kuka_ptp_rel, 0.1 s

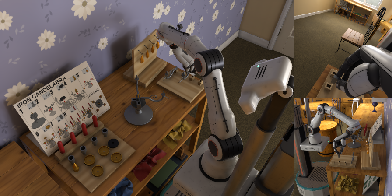R joints 27 33 75 -74 124 115, 486 -389 131, -1 -28 -96, -100 -4 2, 4, tips 21 54 176, 33 79 177, 9 79 178, -14 60 80, -31 59 73. Torso joints 381. Base. Camera -103 727 1154, 44 -53 -72, -76 -65 1

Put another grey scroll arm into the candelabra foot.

PTP_REL {A1 -1.20, A2 -3.63, A3 1.95, A4 0.96, A5 -0.51, A6 -0.83}
GRIP(0.0)
